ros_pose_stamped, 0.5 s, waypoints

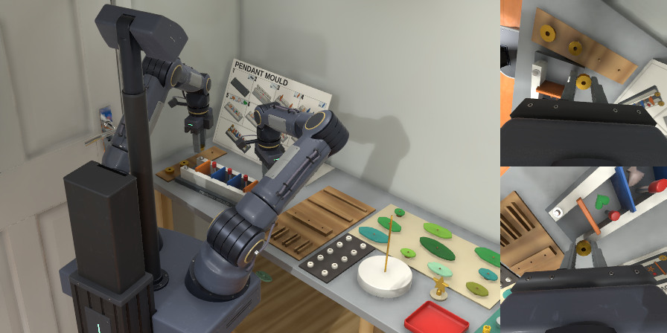R 489 -28 69, 0 0 -100, 58 82 -1, 27. L 535 264 77, 0 0 -100, 99 17 0, 27. Camera -1077 -991 1236, 71 47 -52, 55 -84 0
right_pose: {position: {x: 0.4887, y: -0.0276, z: 0.0685}, orientation: {x: -0.302, y: -0.953, z: 0.003, w: 0.001}}
right_gripper: {position: 0.0272}
left_pose: {position: {x: 0.5353, y: 0.2637, z: 0.0768}, orientation: {x: -0.646, y: -0.764, z: -0.001, w: 0.000}}
left_gripper: {position: 0.0272}

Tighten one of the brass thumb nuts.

right_pose: {position: {x: 0.4889, y: -0.0270, z: 0.0687}, orientation: {x: -0.302, y: -0.953, z: 0.002, w: 0.001}}
right_gripper: {position: 0.0179}
left_pose: {position: {x: 0.5214, y: 0.2500, z: 0.1027}, orientation: {x: -0.182, y: -0.983, z: 0.000, w: 0.005}}
left_gripper: {position: 0.0182}
